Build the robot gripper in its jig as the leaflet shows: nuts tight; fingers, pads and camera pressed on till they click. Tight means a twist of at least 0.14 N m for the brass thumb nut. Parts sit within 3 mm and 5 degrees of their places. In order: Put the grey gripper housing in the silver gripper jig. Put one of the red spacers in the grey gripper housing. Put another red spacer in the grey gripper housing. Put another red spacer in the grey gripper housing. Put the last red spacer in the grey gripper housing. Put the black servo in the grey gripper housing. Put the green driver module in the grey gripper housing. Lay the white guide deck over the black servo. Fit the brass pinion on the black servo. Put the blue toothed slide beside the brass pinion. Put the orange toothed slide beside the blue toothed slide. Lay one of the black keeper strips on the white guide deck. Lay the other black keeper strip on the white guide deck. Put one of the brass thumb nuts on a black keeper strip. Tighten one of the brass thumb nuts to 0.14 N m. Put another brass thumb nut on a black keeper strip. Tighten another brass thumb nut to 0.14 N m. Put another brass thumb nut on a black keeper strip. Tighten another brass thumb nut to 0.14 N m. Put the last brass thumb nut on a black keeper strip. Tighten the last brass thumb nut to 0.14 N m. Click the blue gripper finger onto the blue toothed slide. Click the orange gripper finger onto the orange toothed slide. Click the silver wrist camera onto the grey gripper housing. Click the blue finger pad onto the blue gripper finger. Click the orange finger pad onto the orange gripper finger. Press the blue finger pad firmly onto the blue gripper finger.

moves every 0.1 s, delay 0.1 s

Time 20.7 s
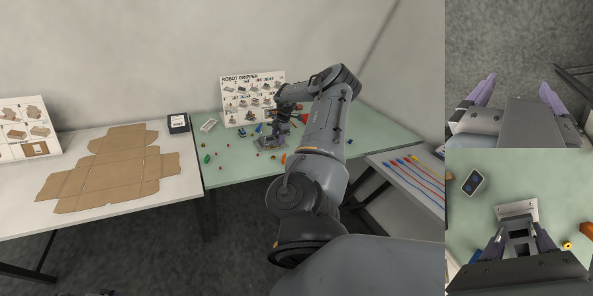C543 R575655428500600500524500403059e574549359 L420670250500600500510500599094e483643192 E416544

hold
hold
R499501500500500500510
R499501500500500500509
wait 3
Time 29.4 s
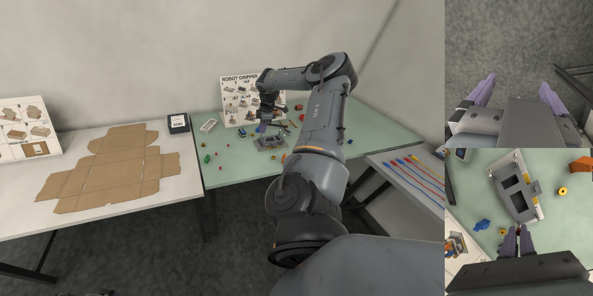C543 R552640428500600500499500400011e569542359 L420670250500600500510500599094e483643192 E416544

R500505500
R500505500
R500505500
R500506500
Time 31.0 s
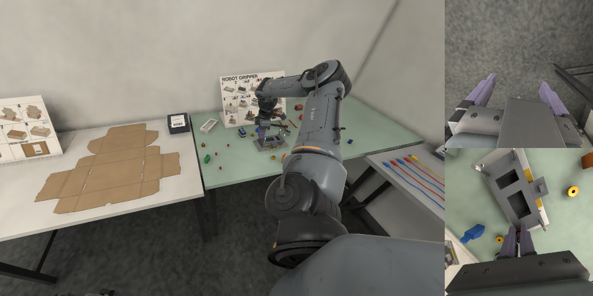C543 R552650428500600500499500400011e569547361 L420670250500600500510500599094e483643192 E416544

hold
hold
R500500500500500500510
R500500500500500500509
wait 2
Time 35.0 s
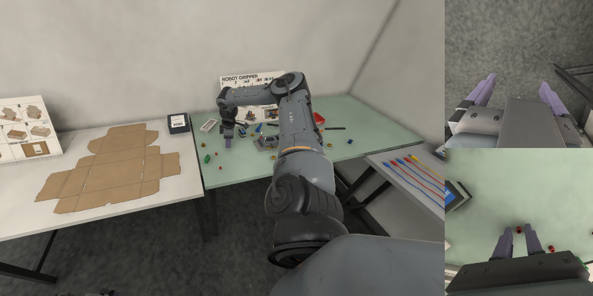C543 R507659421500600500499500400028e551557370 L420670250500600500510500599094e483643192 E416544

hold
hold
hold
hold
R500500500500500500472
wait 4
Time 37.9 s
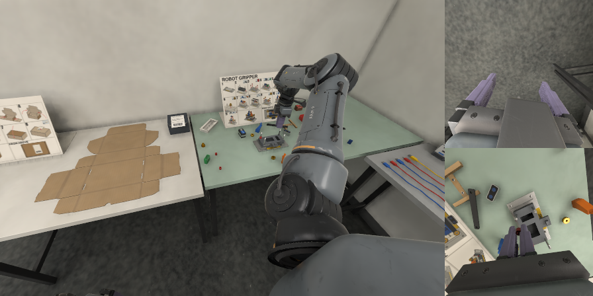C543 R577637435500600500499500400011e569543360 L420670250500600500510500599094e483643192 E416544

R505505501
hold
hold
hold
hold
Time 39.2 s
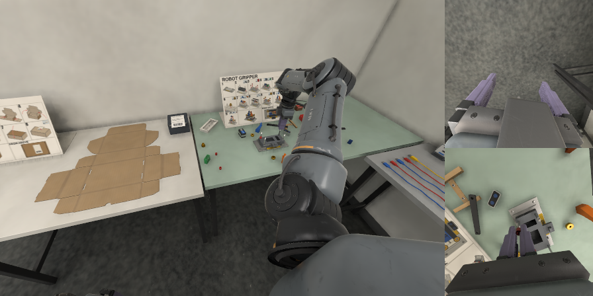C543 R579640435500600500499500400011e570546361 L420670250500600500510500599094e483643192 E416544

R501506500
R500505500
R500505500
R500506500
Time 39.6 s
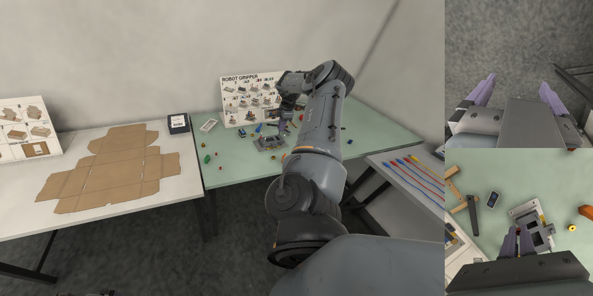C543 R579642435500600500499500400011e570547361 L420670250500600500510500599094e483643192 E416544

R500506500
R500505500
R500505500
R500505500
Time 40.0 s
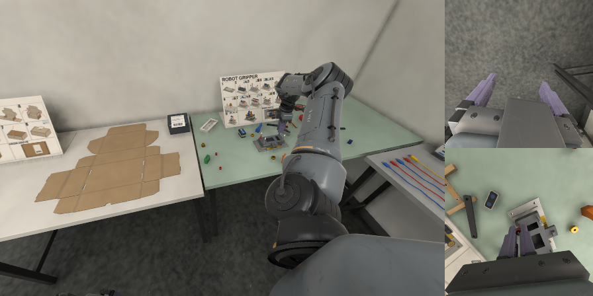C543 R579645435500600500499500400011e570548361 L420670250500600500510500599094e483643192 E416544

R500505500
R500505500
R500506500
R500506500
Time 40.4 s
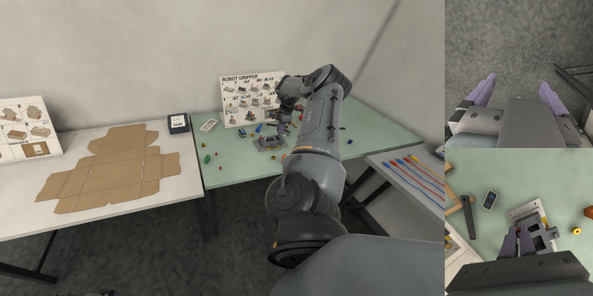C543 R579647435500600500499500400011e570550362 L420670250500600500510500599094e483643192 E416544

R500505500
R500505500
R500506500
R500506500
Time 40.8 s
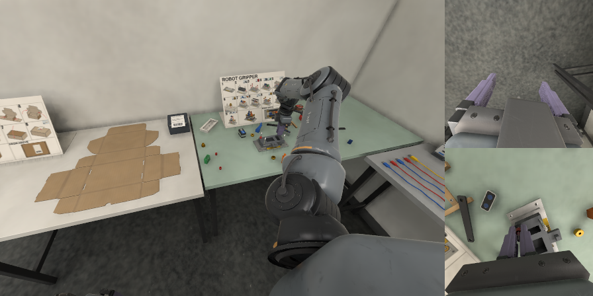C543 R579650435500600500499500400011e570551362 L420670250500600500510500599094e483643192 E416544

R500504500
hold
hold
R500500500500500500510
R500500500500500500509
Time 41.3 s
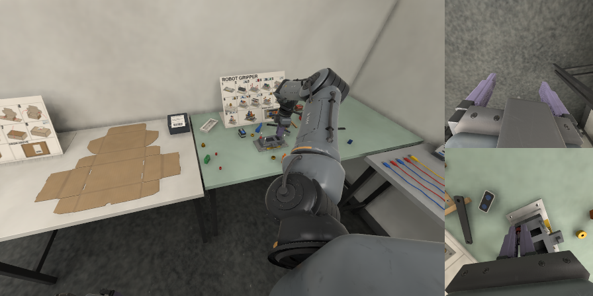C543 R579651435500600500499500400011e570552362 L420670250500600500510500599094e483643192 E416544

hold
hold
R500499500
R500489500
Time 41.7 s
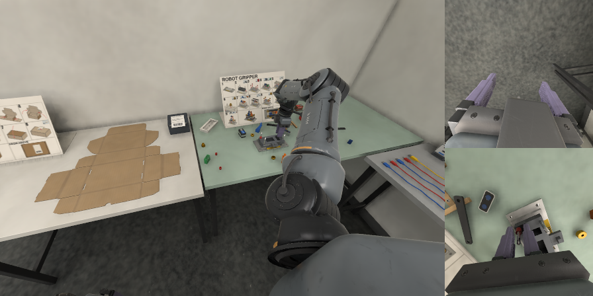C543 R579651435500600500499500400020e570552363 L420670250500600500510500599094e483643192 E416544

R500477500
R499467500
R496462497
R483470489
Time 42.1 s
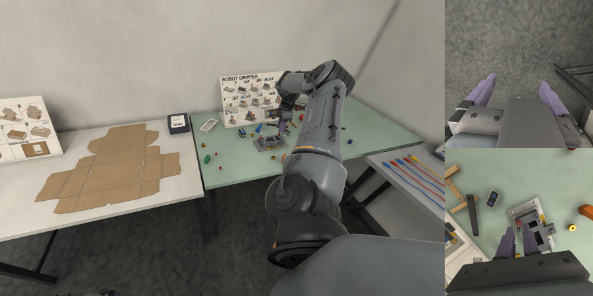C543 R579640435500600500499500400020e570547361 L420670250500600500510500599094e483643192 E416544

R468482479
R460493473
R458499472
R458501472
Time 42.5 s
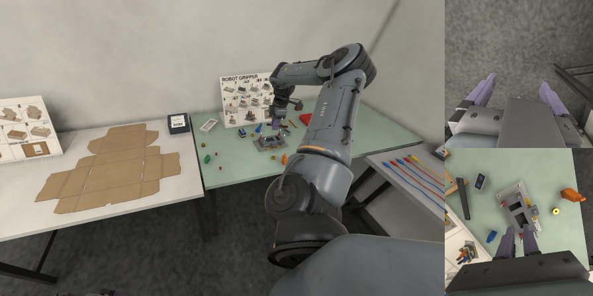C543 R565633426500600500499500400020e573536355 L420670250500600500510500599094e483643192 E416544

R458502472
R457505472
R458507472
R458509472
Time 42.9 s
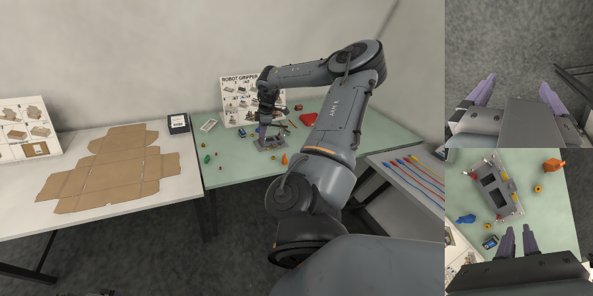C543 R546634413501600501499501400020e576534351 L420670250500600500510500599094e483643192 E416544

R458510473
R458511473
R458511472
R458510472
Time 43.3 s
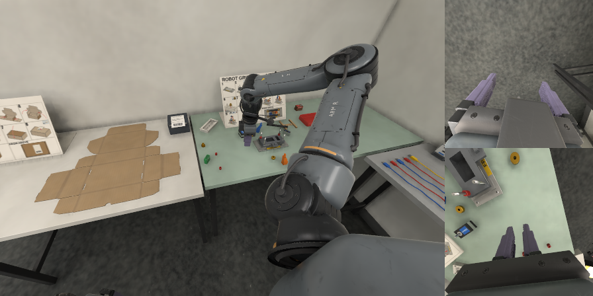C543 R527639401501600500499500400020e575536353 L420670250500600500510500599094e483643192 E416544

R459510473
R459510473
R459511473
R463514475
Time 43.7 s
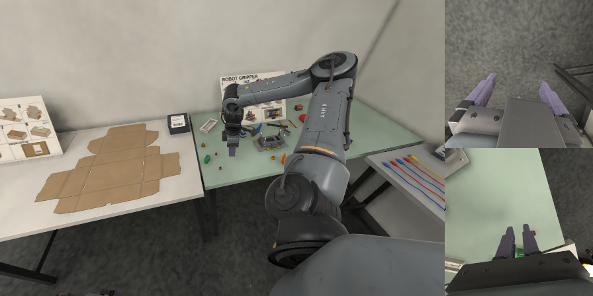C543 R508643388500600500499500400020e570541359 L420670250500600500510500599094e483643192 E416544

R469518479
R481519487
R492517495
R498510499
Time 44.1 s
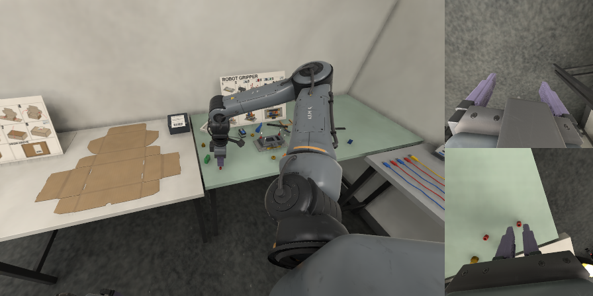C543 R497651381500600500499500400020e561548365 L420670250500600500510500599094e483643192 E416544

hold
hold
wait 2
R500500500500501500508
hold
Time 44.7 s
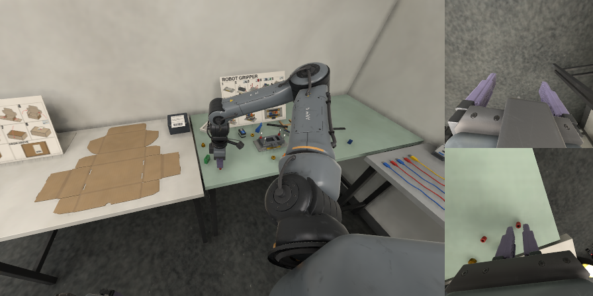C543 R497653380500600500499500400020e560549365 L420670250500600500510500599094e483643192 E416544

hold
hold
R501504500
R501511500
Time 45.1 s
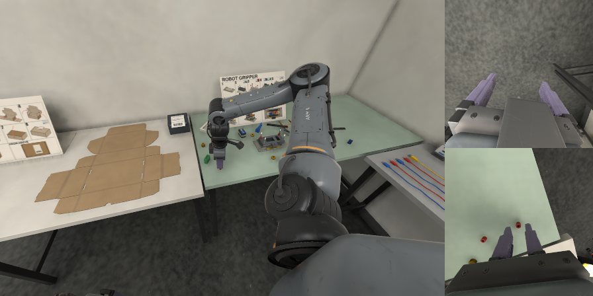C543 R497653380500600500499500400028e560549365 L420670250500600500510500599094e483643192 E416544

R500516501
R500517501
R500512500
R500505500
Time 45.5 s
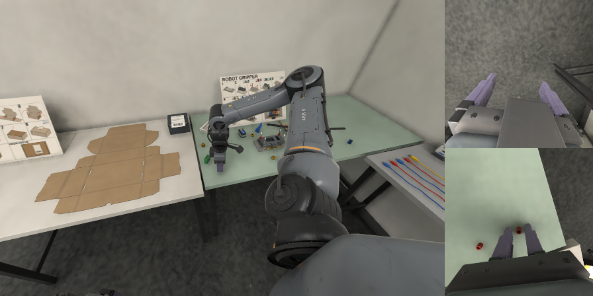C543 R497660381500600500499500400028e558551367 L420670250500600500510500599094e483643192 E416544

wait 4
R500500500500500500472
hold
hold
hold
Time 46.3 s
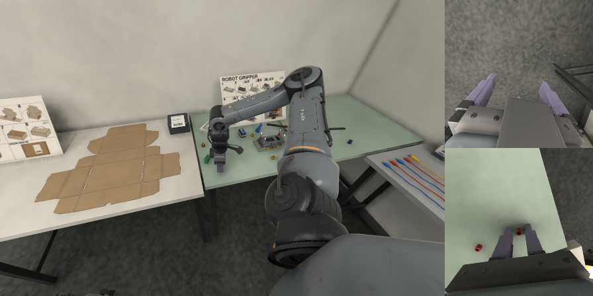C543 R497660381500600500499500400028e558552367 L420670250500600500510500599094e483643192 E416544

hold
hold
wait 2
R503497502
R510490506
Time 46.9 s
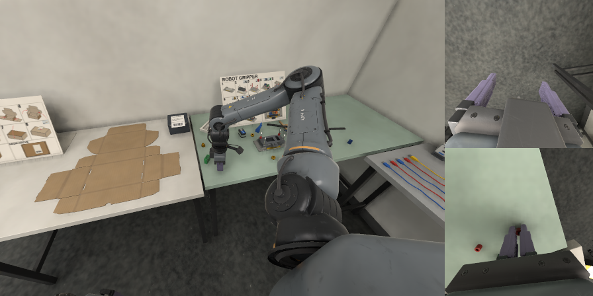C543 R497660381500600500499500400011e558552367 L420670250500600500510500599094e483643192 E416544

R519485512
R529483518
R537483523
R539484525e522483484
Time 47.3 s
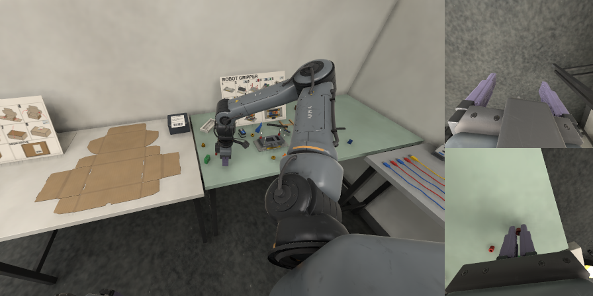C543 R505655386500600500499500400011e564546363 L420670250500600500510500599094e483643192 E416544

R540485525
R541485525
R541484525
R541484525
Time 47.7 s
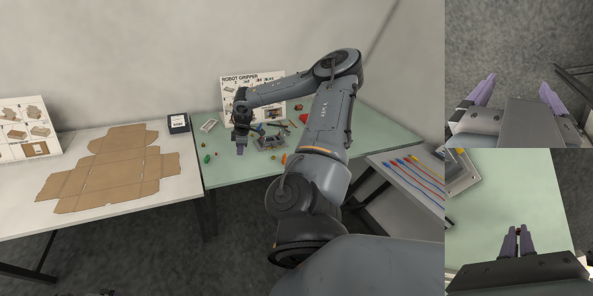C543 R523647397500600500499500400011e572538356 L420670250500600500510500599094e483643192 E416544

R541485525
R540485525
R539486524
R536488523
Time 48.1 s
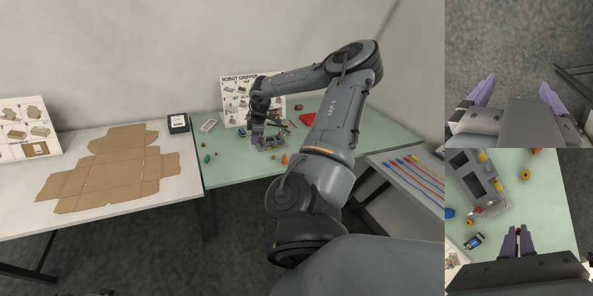C543 R541640408500600500499500400011e575534352 L420670250500600500510500599094e483643192 E416544

R529493519
R519500512
R510504506
R504503502
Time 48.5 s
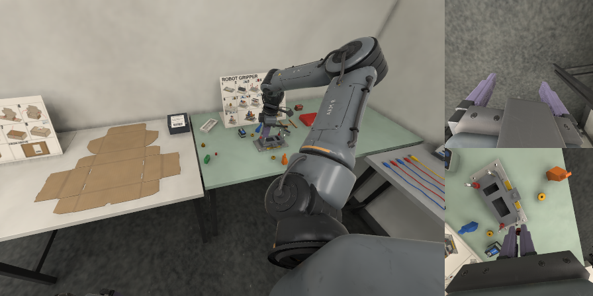C543 R554637417500600500499500400011e575533351 L420670250500600500510500599094e483643192 E416544

hold
hold
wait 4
R500501500
R500502500
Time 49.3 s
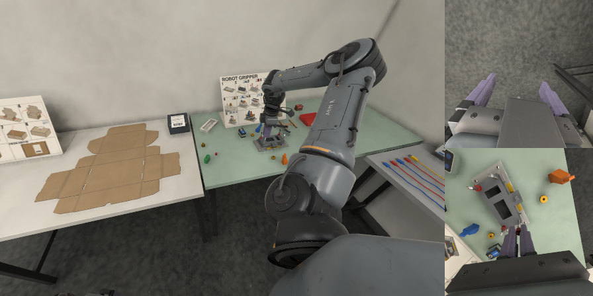C543 R555638417500600500499500400011e575533352 L420670250500600500510500599094e483643192 E416544

R500504500
R500505500
R500505500
R500505500
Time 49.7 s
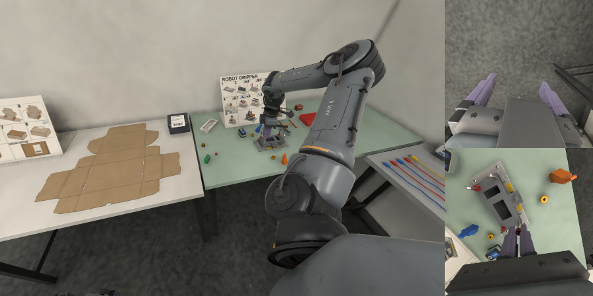C543 R555640417500600500498500400011e575534352 L420670250500600500510500599094e483643192 E416544

R500506500
R500506500
R500506500
R500505500
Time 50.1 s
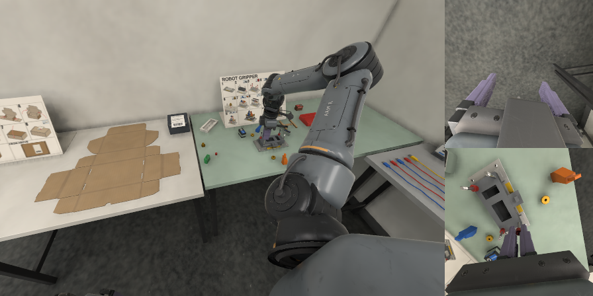C543 R555642417500600500498500400011e575535353 L420670250500600500510500599094e483643192 E416544

R500505500
R500505500
R500505500
R500505500
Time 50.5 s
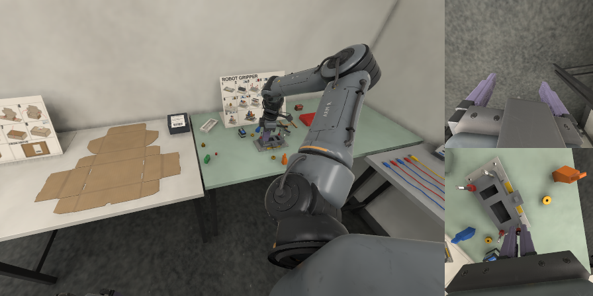C543 R555644417500600500499500400011e575537353 L420670250500600500510500599094e483643192 E416544

R500506500
R500506500
R500505500
R500505500
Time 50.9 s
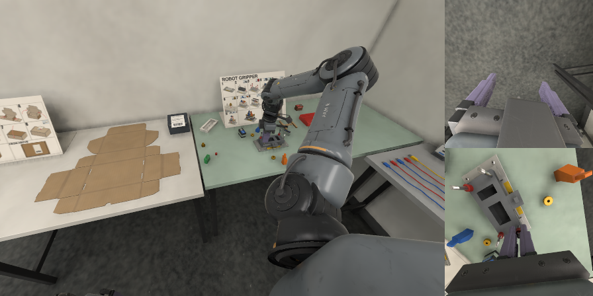C543 R555647417500600500499500400011e575538354 L420670250500600500510500599094e483643192 E416544

R500506500
R500505500
R500505500
R500505500
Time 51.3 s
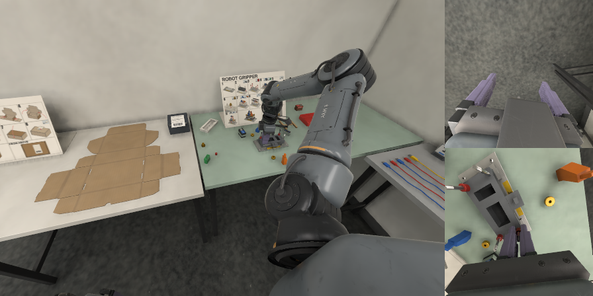C543 R555649417500600500499500400011e575539355 L420670250500600500510500599094e483643192 E416544

R500504500
hold
hold
hold
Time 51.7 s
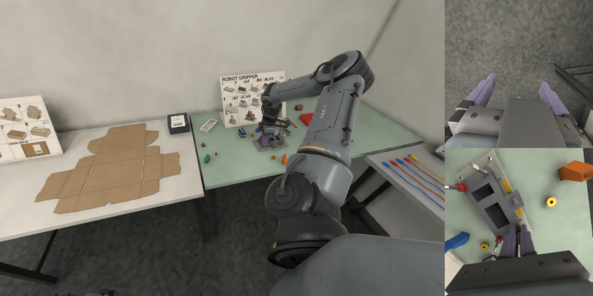C543 R555651417500600500499500400011e575540355 L420670250500600500510500599094e483643192 E416544

R500500500500500500510
R500500500500500500509
hold
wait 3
R500495500
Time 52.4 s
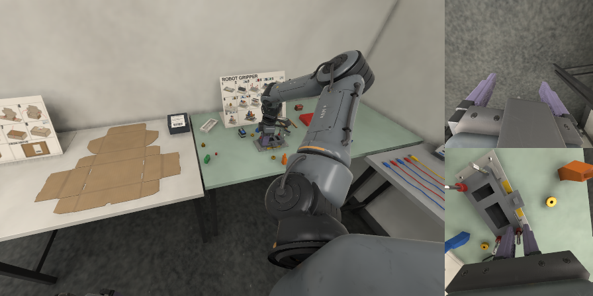C543 R555651417500600500499500400020e575540355 L420670250500600500510500599094e483643192 E416544

R500485500
R499473500
R496464499
R486468497
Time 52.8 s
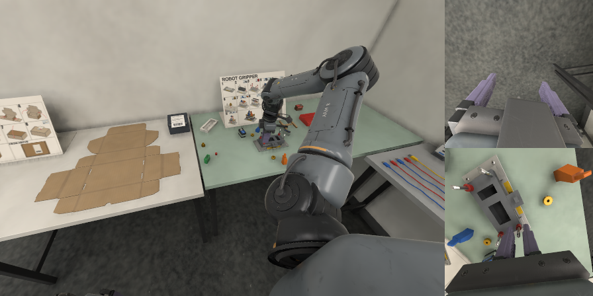C543 R555644417500600500498500400020e575537353 L420670250500600500510500599094e483643192 E416544

R468484494
R455499492
R451508491
R452511491
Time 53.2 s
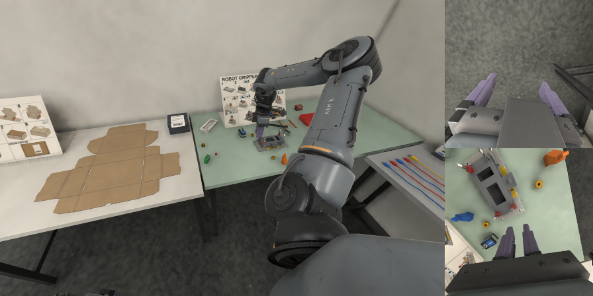C543 R542636415500600500499500400020e572533353 L420670250500600500510500599094e483643192 E416544

R453511491
R453511491
R452511491
R452511491
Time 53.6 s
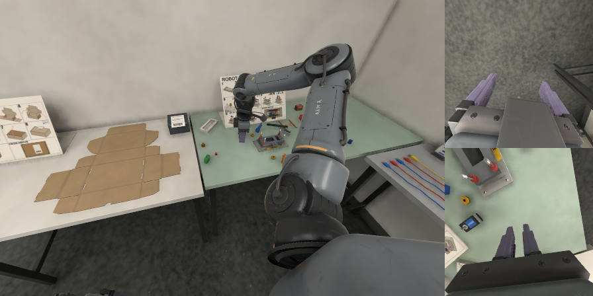C543 R521641411500600500499500400020e565538359 L420670250500600500510500599094e483643192 E416544

R452511491
R455512492
R460514493
R470515494
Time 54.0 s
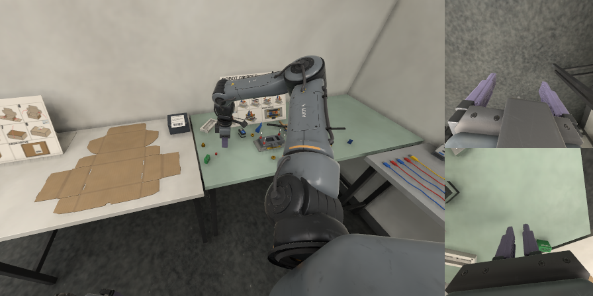C543 R500646407500600500498500400020e555547366 L420670250500600500510500599094e483643192 E416544

R483515497
R493512499
R498506499
hold
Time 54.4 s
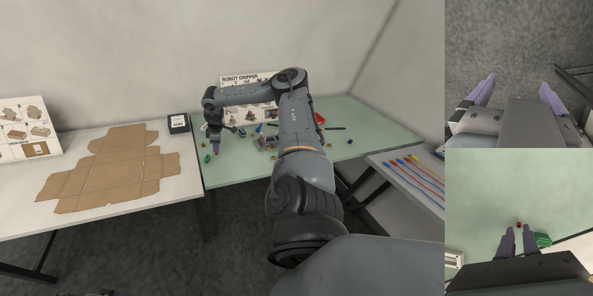C543 R491652405500600500498500400020e549554369 L420670250500600500510500599094e483643192 E416544

R500500501
hold
hold
R500500500500499500508
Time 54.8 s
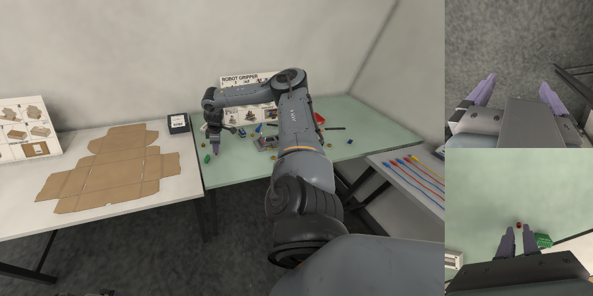C543 R491653405500600500499500400020e549554369 L420670250500600500510500599094e483643192 E416544

hold
hold
hold
hold
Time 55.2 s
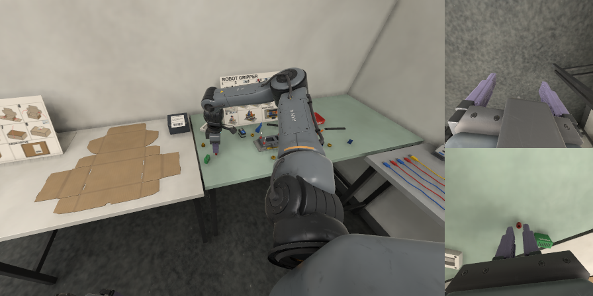C543 R491653405500600500499500400024e549554369 L420670250500600500510500599094e483643192 E416544

hold
R500501500
R500507500
R500514500
R500517500
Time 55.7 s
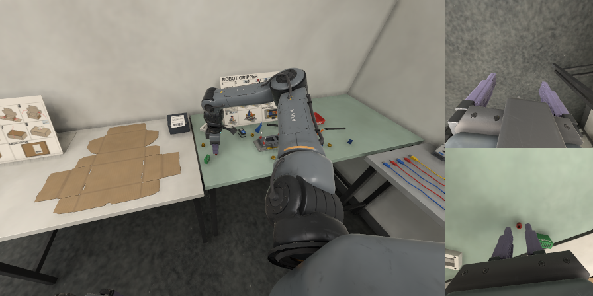C543 R491654405500600500499500400028e549555369 L420670250500600500510500599094e483643192 E416544

R500516500
R500509500
hold
hold
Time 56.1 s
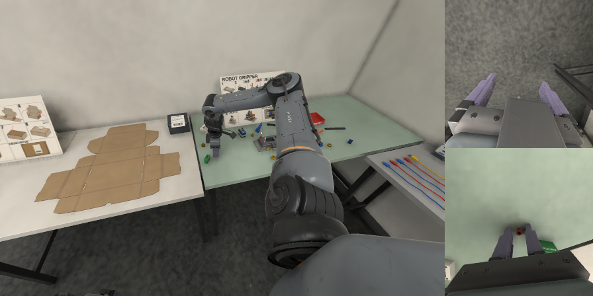C543 R491660405500600500499500400028e547557370 L420670250500600500510500599094e483643192 E416544

hold
hold
R500500500500500500472
hold
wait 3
